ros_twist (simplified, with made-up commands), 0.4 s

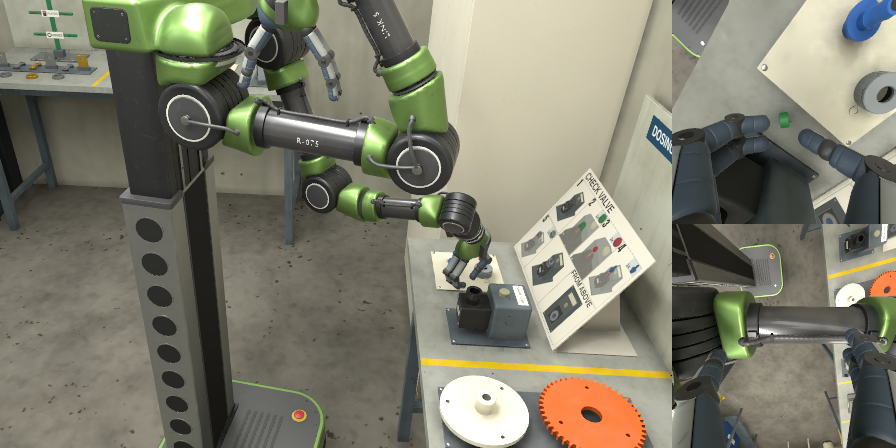R 237 -244 1490, 0 0 -100, 100 0 0, 126, tips 0 -75 146, 12 74 147, -12 74 147. L 589 107 900, 0 0 -100, 71 71 0, 28, tips 0 23 130, 12 -22 131, -12 -22 130. Base. Camera 481 -1117 1802, -15 83 -53, 98 20 3

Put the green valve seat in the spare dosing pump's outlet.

right_twist: {linear: {x: 0.000, y: 0.000, z: 0.000}, angular: {x: 0.00, y: 0.00, z: 0.00}}
right_gripper: {position: 0.126}
right_thumb: {thumb_x: 0.000, thumb_y: 0.000, thumb_z: 0.000}
right_index: {index_x: 0.000, index_y: 0.000, index_z: 0.000}
right_middle: {middle_x: 0.000, middle_y: 0.000, middle_z: 0.000}
left_twist: {linear: {x: -0.003, y: 0.002, z: -0.044}, angular: {x: -0.01, y: 0.01, z: -0.50}}
left_gripper: {position: 0.027}
left_thumb: {thumb_x: 0.000, thumb_y: 0.000, thumb_z: 0.000}
left_index: {index_x: 0.000, index_y: 0.000, index_z: 0.000}
left_middle: {middle_x: 0.000, middle_y: 0.000, middle_z: 0.000}
cmd_vel: {linear: {x: 0.000, y: 0.000}, angular: {z: 0.000}}
